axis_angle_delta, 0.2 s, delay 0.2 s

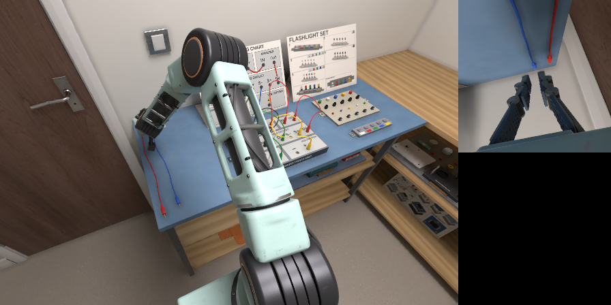R 770 119 72, 80 3 -60, -4 100 0, 18. Base. Camera -9 103 683, 61 -27 -75, -41 -91 0

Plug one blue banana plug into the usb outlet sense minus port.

position: 0.9 0.0 -0.6; rotation: 0.85 0.49 -0.19 0.1
base: 0.0 0.0 0.0
